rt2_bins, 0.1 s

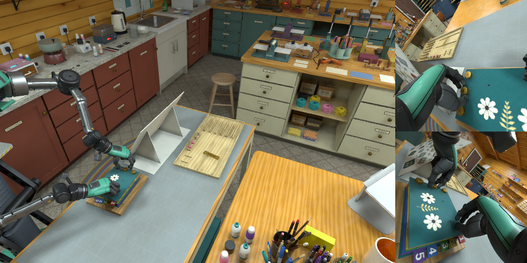R 520 77 81, 32 28 -91, 66 62 42, 2, tips 15 39 124, 23 56 126, 6 56 126, -10 40 66, -21 39 60. L 511 227 82, 1 0 -100, -90 -44 -1, 24, tips 14 -27 124, 24 -67 126, 6 -66 125, -10 -42 58, -22 -41 52. Base. Camera 988 -568 977, -12 78 -61, 99 17 1

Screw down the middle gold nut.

0 128 128 128 128 128 128 212 128 128 128 128 128 128 128 128 128 128 128 128 128 128 128 128 128 128 128 128 166 223 128 128 128 128 128 128 128 128 128 128 128 128 128 128 128 128 128 128
